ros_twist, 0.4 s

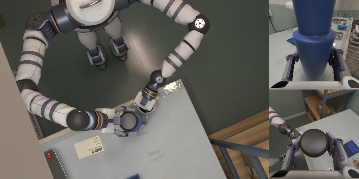R 542 -36 311, 29 64 -71, 91 -42 -1, 71. L 551 -39 130, 57 -78 -27, -81 -59 0, 71. Camera 563 -15 1378, -11 4 -99, 40 92 -1

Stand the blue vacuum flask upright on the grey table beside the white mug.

right_twist: {linear: {x: 0.010, y: 0.020, z: -0.047}, angular: {x: 0.00, y: 0.00, z: 0.00}}
right_gripper: {position: 0.061}
left_twist: {linear: {x: 0.000, y: 0.001, z: 0.000}, angular: {x: 0.00, y: 0.00, z: 0.00}}
left_gripper: {position: 0.061}
